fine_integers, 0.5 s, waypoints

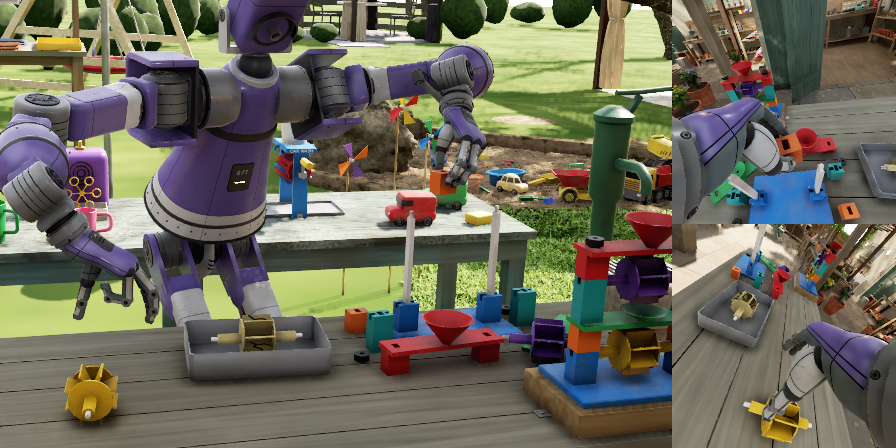R 513 -456 145, -5 4 -100, 50 87 0, 93, tips 15 -8 124, 24 101 125, 6 100 126, -10 40 67. L 517 175 305, 1 -41 -91, -100 -3 0, 25, tips 15 -27 124, 24 -66 125, 6 -67 125, -10 -43 55. Base. Camera 1864 -934 665, -81 53 -25, 54 84 4
51313,-45555,14512,-7944,-29759,-308,9315,1483,-761,12440,2351,10059,12521,643,10050,12555,-1005,4014,6654,51697,17501,30536,20206,-19636,4332,2476,1474,-2682,12409,2367,-6632,12481,574,-6684,12453,-998,-4279,5525,0,0,0

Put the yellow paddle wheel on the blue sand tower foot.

51345,-45465,14523,-8160,-29679,-328,9332,1524,-786,12424,2360,10055,12598,636,10026,12557,-1003,4014,6664,51677,17530,30550,20247,-19606,4341,1035,1654,-4603,11884,2205,-5574,12159,602,-5795,12178,-996,-4283,5518,664,-5909,428
